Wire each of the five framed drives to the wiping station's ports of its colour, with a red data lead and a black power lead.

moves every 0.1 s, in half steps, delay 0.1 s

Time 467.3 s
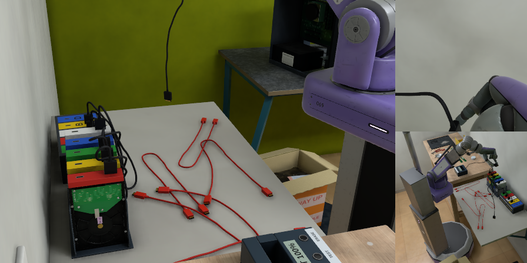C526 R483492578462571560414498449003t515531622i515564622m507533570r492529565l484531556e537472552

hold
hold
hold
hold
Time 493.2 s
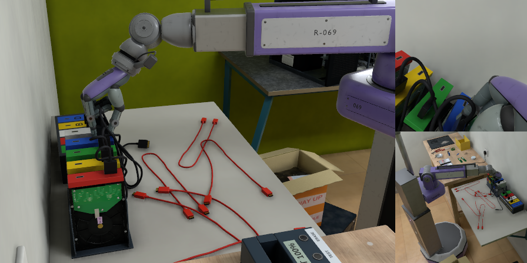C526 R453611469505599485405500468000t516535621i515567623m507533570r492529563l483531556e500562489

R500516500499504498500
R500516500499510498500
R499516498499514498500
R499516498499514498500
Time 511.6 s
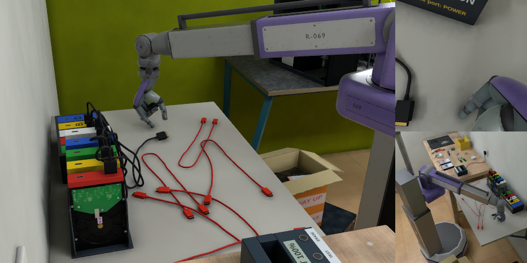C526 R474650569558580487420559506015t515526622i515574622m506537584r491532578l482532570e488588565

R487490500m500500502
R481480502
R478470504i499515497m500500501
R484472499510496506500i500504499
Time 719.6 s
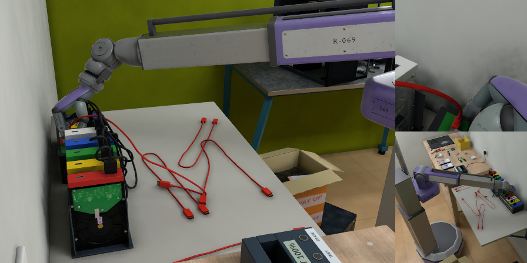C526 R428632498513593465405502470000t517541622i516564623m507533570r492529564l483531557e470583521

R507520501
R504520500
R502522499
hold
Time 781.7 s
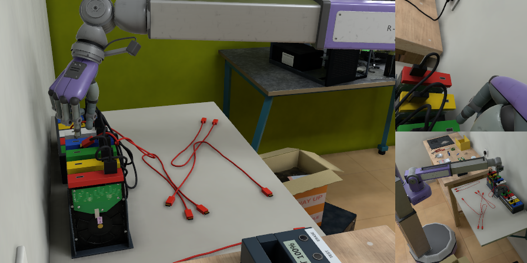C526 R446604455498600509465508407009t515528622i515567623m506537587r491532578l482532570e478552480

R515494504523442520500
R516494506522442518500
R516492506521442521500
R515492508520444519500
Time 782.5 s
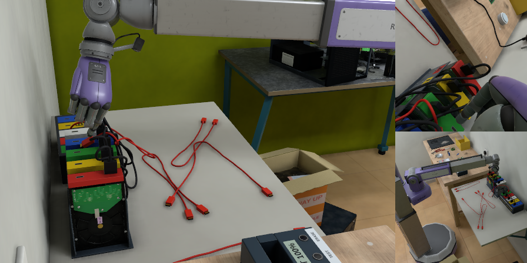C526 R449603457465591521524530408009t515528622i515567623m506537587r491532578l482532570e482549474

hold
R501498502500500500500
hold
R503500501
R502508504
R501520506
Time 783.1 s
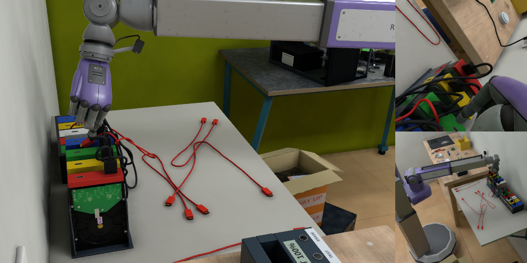C526 R449604458465591521524530408009t515528622i515567623m506537587r491532578l482532570e482549474

R501526511
R501528511
R497522508
R496516506
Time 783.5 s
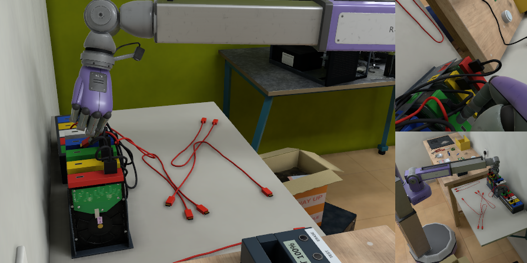C526 R449609459465592521524530408009t515528622i515567623m506537587r491532578l482532570e482554475

R497510504
R499508503
hold
hold
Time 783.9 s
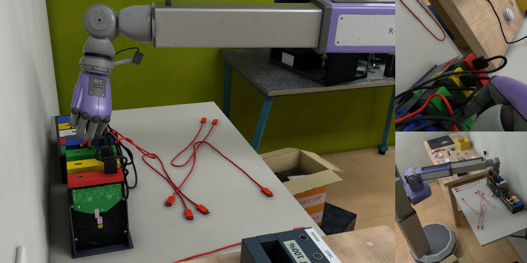C526 R448611459466592521524530408008t515528622i515566623m506537587r491532578l482532570e481556475

hold
Rt500504500i501496500
R502502504500500500500t500505500i501495499
Rt500505500i501495499
R502500504t500505500
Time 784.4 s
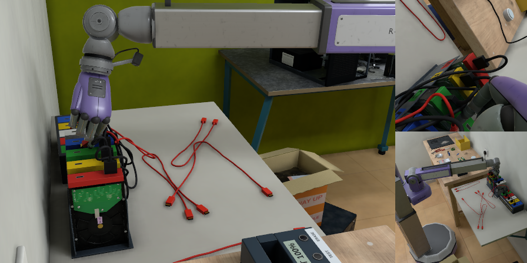C526 R448611459466592521524530407004t515531622i516563622m506537587r491532578l482532570e480556476

Rt500505500i500502501
Rt500501499i499506501
Rt501508497i501497500m500499498r500499498l501500499
Rt502515494i502487497m500498496r500499496l501499496
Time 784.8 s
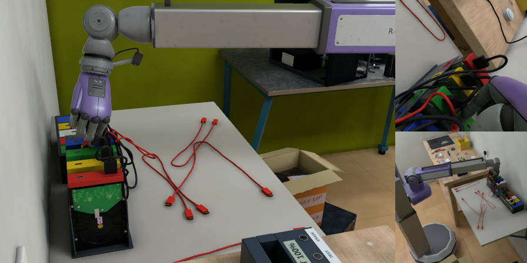C526 R448611460466592520524529407001t515535622i515565623m506537587r491532578l482532570e480556476

Rt502518493i503482495m500498496l502499496
Ri503482495m500498496r500499496l502499496
Rm500498496r500499496l502500496
Rm500499496r500499496l501499496
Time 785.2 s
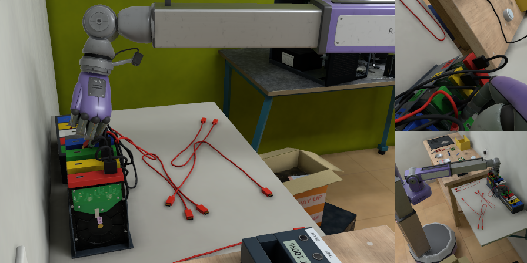C526 R448611460466592520524529407000t516538621i516563622m506535583r491530575l483531566e480556476

Rm500499496r500499496l501499496
Rm500499496r500499496l500499496
Rm500499496r500499496
Rm500499496r500499496
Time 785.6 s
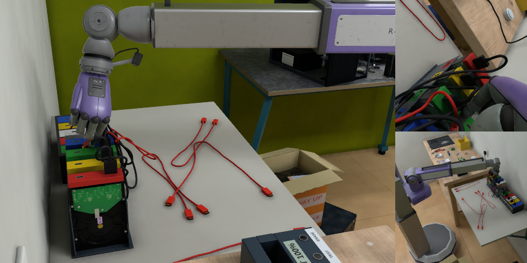C526 R448611460466592520524529407000t515538621i516563622m506533578r491529571l484530560e480556476

R503498501m501499496r500500496l500501499
R503494501m501499496r500500496l500501499
R503486501
R501476502m500500497r500500496
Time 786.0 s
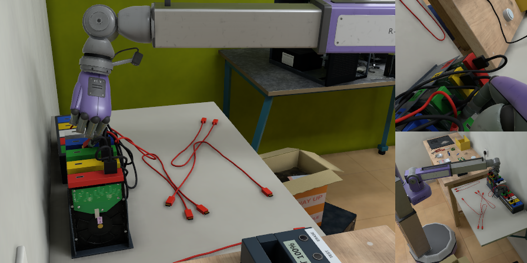C526 R448611460466592521524529407000t515538621i517563622m507532573r491529567l483531557e480556476

R501468502t501511496i501489497
R503464501t501506498i500494499l501500500
R503470501
Rm500500501l501500501
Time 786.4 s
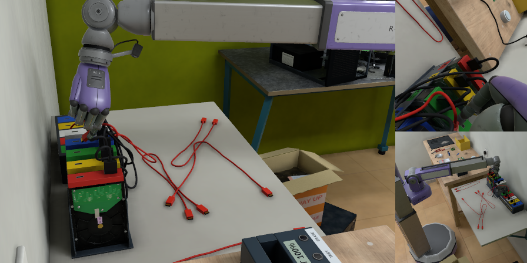C526 R448607460466592521524530407000t515538621i516563622m507532570r492529565l483531557e481551476

Rr500501498
hold
hold
R503496501
hold
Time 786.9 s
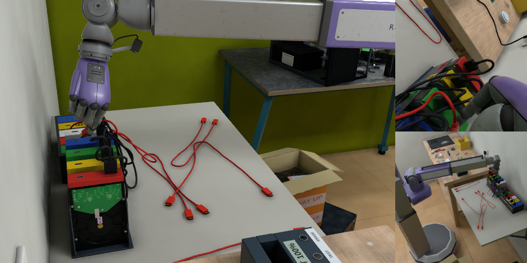C526 R448604460466592521524530407000t516538621i516564622m507532571r492529565l484531556e481550476

R500496500496508497500
R496492497485528492500
R493490494474546483500
R492488493469556481500
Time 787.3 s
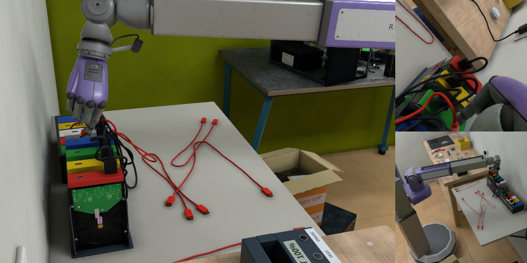C526 R448603459472594519513523404000t516538621i516564622m507532571r492529565l484531556e480550477

R492490493469556481500t501509497i501492499l500500502
R492490493469556481500t501511496i501490498l500500501
R492492493469556481500t501513495i501488497m500500499r500500498
R490494494469556481500t501515494i502487497
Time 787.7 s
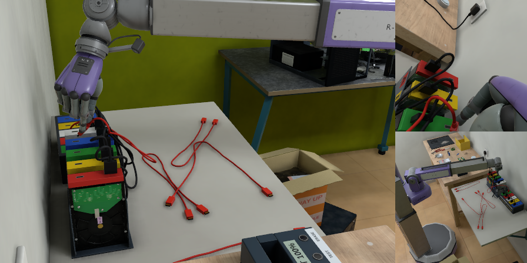C526 R446602457487599508482505402000t516538621i516563622m507532571r492529565l483531557e479551482

R490494494469558481500t501516493i502485496
R491496495469558481500t502517493i503483496
R493498494469558481500
R496500495469556481500t502514494i502485496
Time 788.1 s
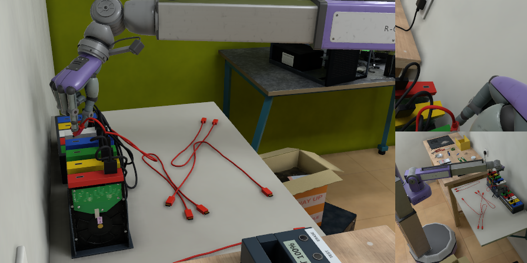C526 R445602455501599487441490420000t515539621i516563622m507532570r492529564l483531557e482554486

R496502495469556481500t503516493
R496506497469556481500t503516493
R499510498470556483500t503515494i502489497
R504520500473552484500t502509497i501495499l501500500
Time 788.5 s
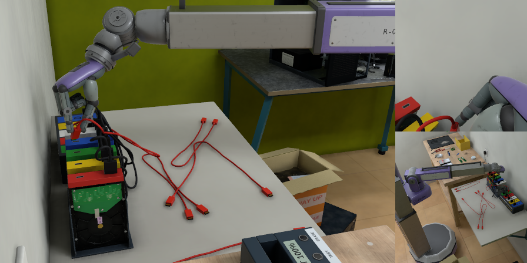C526 R443603453504593465414485451000t515538621i516562622m507532570r492529564l483531557e488559488

R508522503476544487500t502508497l501500501
R505514502i500495499m500500501
R503504501495508498500
hold
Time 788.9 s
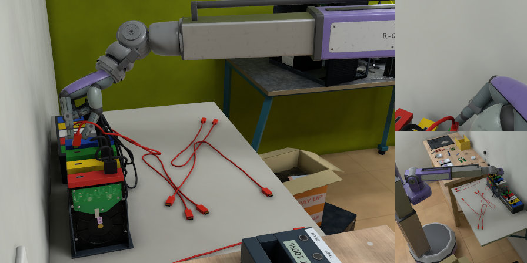C526 R444606453501588452404487475000t515537622i516563622m507532570r492529564l483531556e494565487

hold
R500502500503506492500
R498508501502510486500
R500510500501508488500
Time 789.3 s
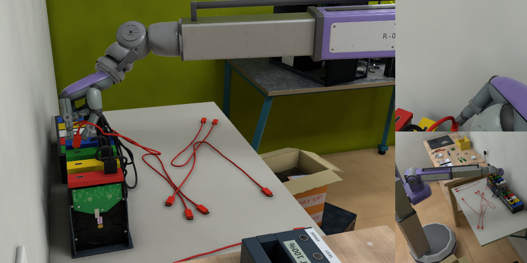C526 R444607453502588452403490477000t515537622i516563622m507532571r492529564l483531556e494566487

R500508500
R502506499
R501506502503500501500
R502504504512502503500
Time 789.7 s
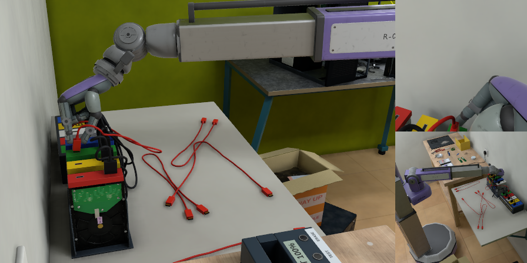C526 R443608453504588452402494480000t515537622i516563622m507532571r492529564l483531556e493566486

R501502506521502503500t502510497i501494499
R501502502519500502500t502511496i501492499
R500504500510500502500t502513495i501490498m500500499
Rt502515494i501488497
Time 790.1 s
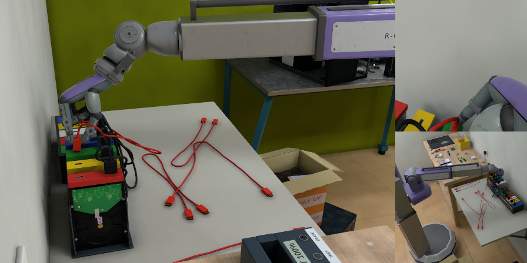C526 R443609454503592462402494480000t516538622i516563622m507532571r492529564l483531556e494564483

R502504499t502516493i502486497
Rt502518492i502484496
hold
hold
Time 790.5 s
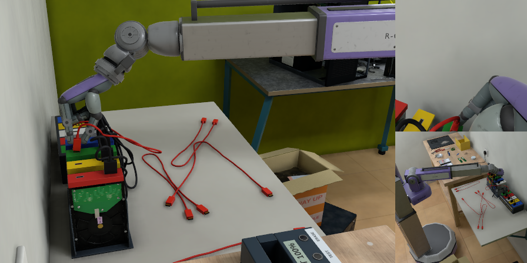C526 R443609454502592462402494480000t516538621i516563622m507532570r492529564l483531556e494564483

R499502498502500495500t503518492i503483496
R499502498503500492500
R496502497504500489500
R496502497504500489500
R496502497503500492500
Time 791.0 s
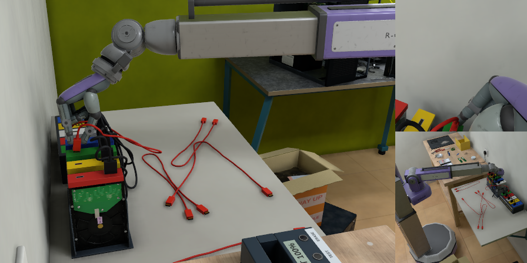C526 R443609454506593463402498480000t516538621i517562622m507532570r492529564l483531556e492563482

hold
hold
R502504499t503525488i502481494
Rt505535479i505468486m500500501
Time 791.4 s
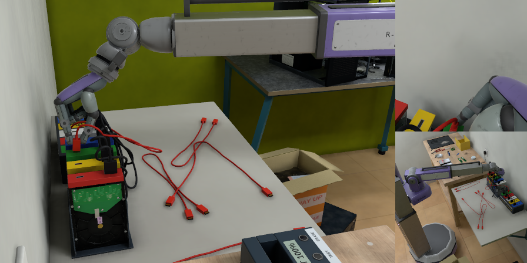C526 R443609454509593464402501480000t516537622i517562622m507532570r492529564l483531556e490562481

Rt506538475i506464483
R500506500t507539475i508462482
R500508500m500500499
hold
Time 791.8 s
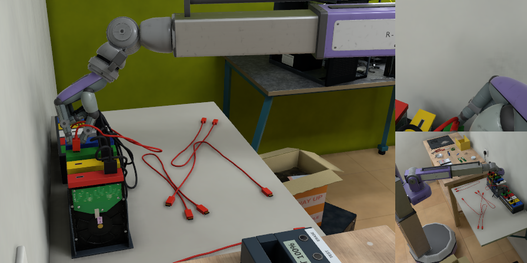C526 R443609454509593464402501480000t516539621i516562622m507532571r492529564l483531556e490562481

hold
R502512499
R502514499
R500516500
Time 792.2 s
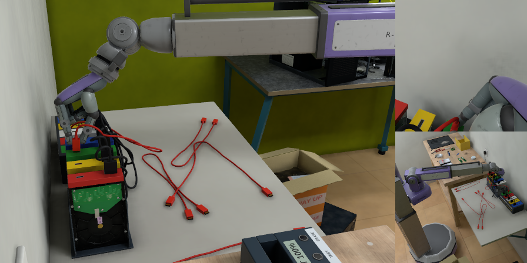C526 R443609454508593464402501480000t516539621i516562622m507532570r492529564l483531556e490562482

R497516499
R496516497
R498518496
R501520497t505537477i508461481
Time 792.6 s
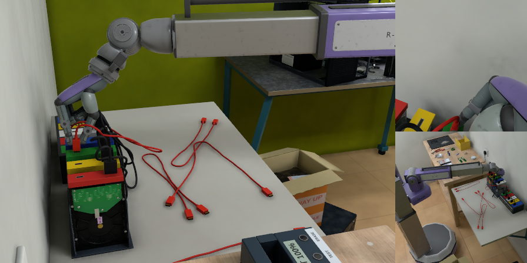C526 R443609454508593464402501480000t516539621i516562622m507532570r492529564l483531556e490563482

R504520498
R504516498
R504514498
R503516496
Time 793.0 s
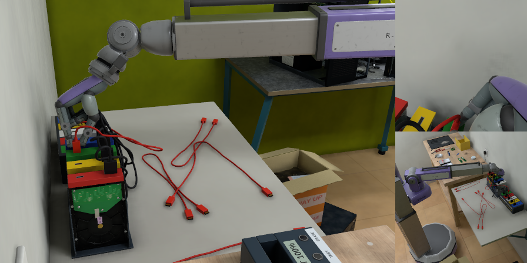C526 R443610454508593464402501480000t516540621i516562622m507532570r492529564l483531556e490564482

R501518497
hold
hold
R501510497
R502506499
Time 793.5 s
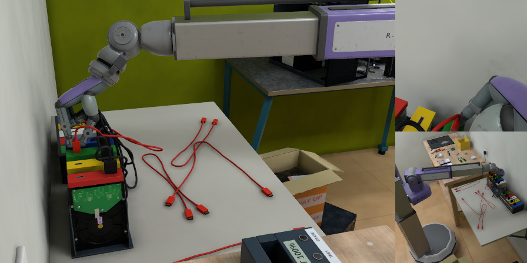C526 R443611454508593464402501480000t516540621i516562622m507532570r492529564l483531556e490564482

R502500499
R502496499
R502494499
R503494501
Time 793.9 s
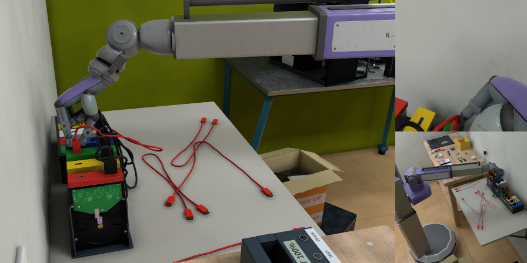C526 R443610454509593464402502480000t515539621i516562622m507532570r492529564l483531556e490563482

Rt505531483i506467486l501500500
Rt503524489i504475492m500500499r500500498
Rt504528486i505471489
Rt505532482i504467486l500500501
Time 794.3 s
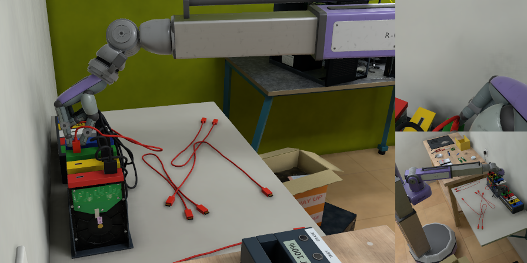C526 R443610454509593464402502480000t515539621i518562622m507532570r492529564l483531556e490563482

Rt505535479i503464483
Rt503519491i502481494r500500499
R501498502t501500500i502499500r500500501l501500500
R499500503t501499500i502500500r500500501
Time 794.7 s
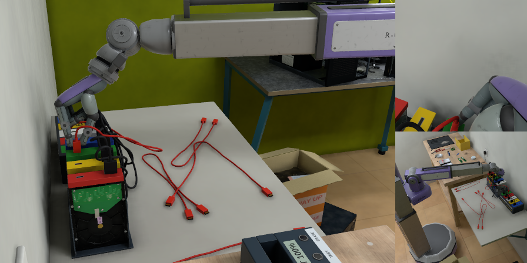C526 R443610454509593464402502480000t515539621i517563622m507532569r493529564l483531556e490563482

Ri501500500r500500499
Rt500500499i501500500r500500499
Rt500500499i501501500
R500496500t500496500i500505501m500500501r500500501l500500501
R501490502t500492500i498505500m499501508r499501507l499500505
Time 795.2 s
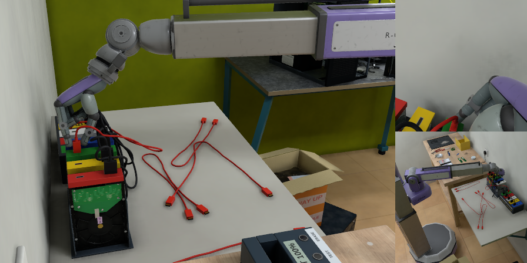C526 R443610454509593464402502480000t516536621i519565623m507532569r493529564l483531556e490563482

R500480504t499492500i497503500m499502509r499500505l499501510
R501468506t499496500i497499499m499502509l500500507
R498454510i498498499m500503509r499502507l500501505
R498440514i499498500m500501503
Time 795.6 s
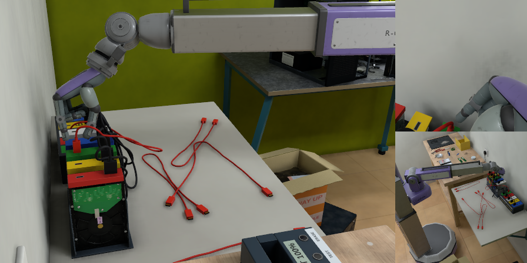C526 R442607455509593464402502480008t515528622i517568623m506534578r492529570l482531563e490560482

R498444514t500501500m500501503r499502506l500501502
R502468508m500501503r500501503l500501506
Rm500501505
hold
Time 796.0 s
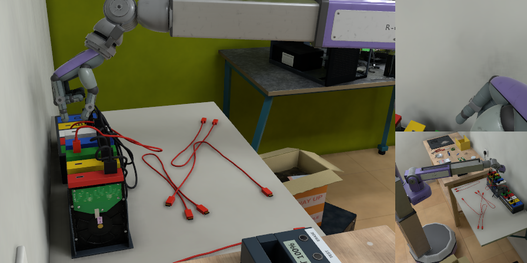C526 R442598457509593464402502480007t515529622i516566623m506536584r491531577l482532568e489552484

hold
R520478504499502498500i500499500
R540462505496506495500t501506499i501492499m500500499r500499499l500500499
R556464511484518485500t500500501i500498500m500501500l500501501
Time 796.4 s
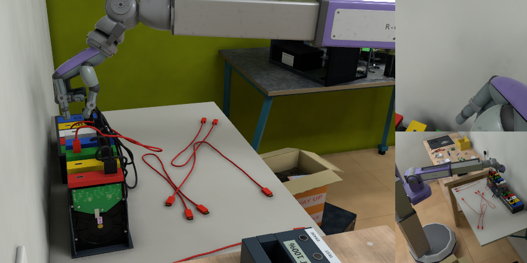C526 R444595457509593464402502481007t515529622i516566623m506536587r491532578l482532570e490551484

R561482513474532473500t500504499i500495499m499500500r500500499
R553496515467542463500t499499500i499503500m500500501
R544502513465544459500
R541506512465542459500
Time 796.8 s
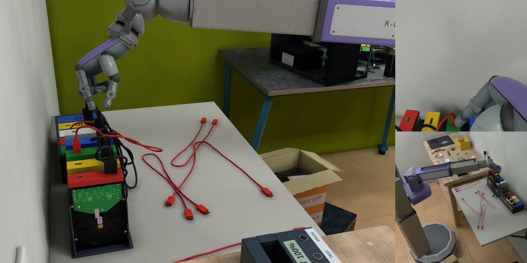C526 R455592459515582445402519501002t515532621i516562622m506536587r491532578l482533570e499548488

R545510512467542458500t500499501
R552512513471544456500
R557514513472544455500
R559514512472542455500
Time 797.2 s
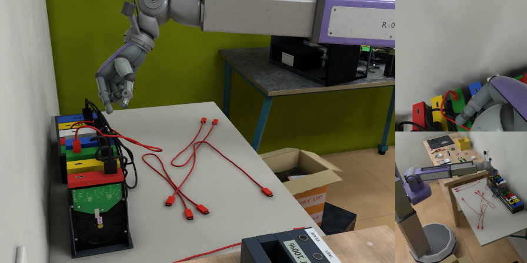C526 R462593460517565426413545520005t515531622i515564622m506536587r491532578l482533570e505551493

R561516511473542453500
R561518513475542452500
R561520513478542453500
R562520510480540452500
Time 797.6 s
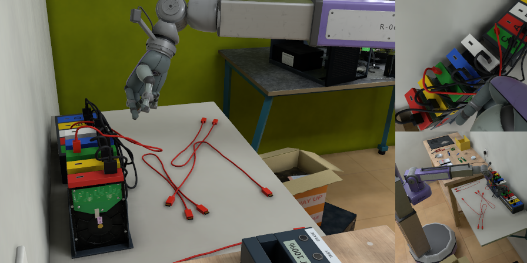C526 R475596462508543410443576532005t515531622i515564622m506536587r491532578l482533570e514555497

R564520510479542450500
R562520510481542449500
R564522510482542449500
R564524510485540450500
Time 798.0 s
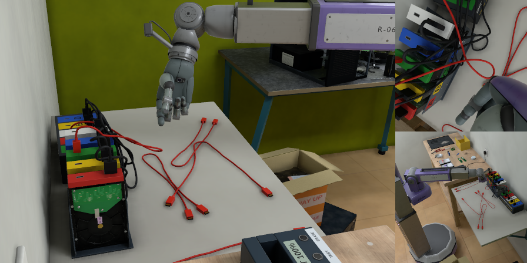C526 R487600463493530405481593530005t515531622i515564622m506536587r491532578l482533570e524559500

R564524510486540447500
R563522508486538447500
R563522508488538446500
R563524508491538447500
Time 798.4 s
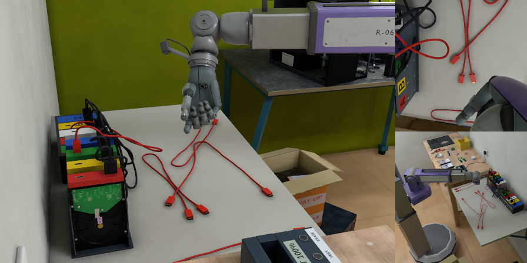C526 R498604465478525406518596522005t515531622i515564622m506536587r491532578l482533570e532563502

R563526508492538444500
R563526508493536443500
R561524507493536443500
R554522506495536443500
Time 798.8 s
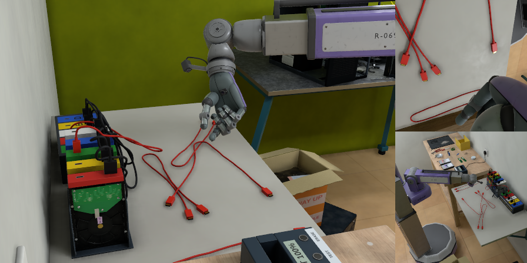C526 R511610467462532413559581504005t515531622i515564622m506536587r491532578l482533570e540567503

R549520506497534442500
R543518506498532439500
R542518505501532440500
R546522505501530440500
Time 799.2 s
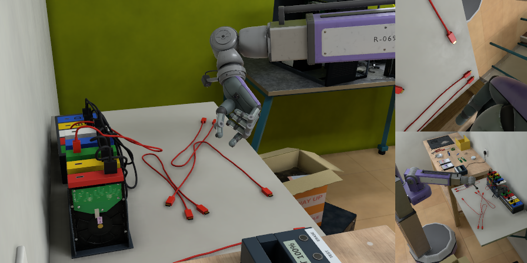C526 R519614468458544421582556487005t515531622i515564622m506536587r491532578l482533570e544571505

R555528505501528442500
R563538508500520458500
R562540509500510476500
R543528506
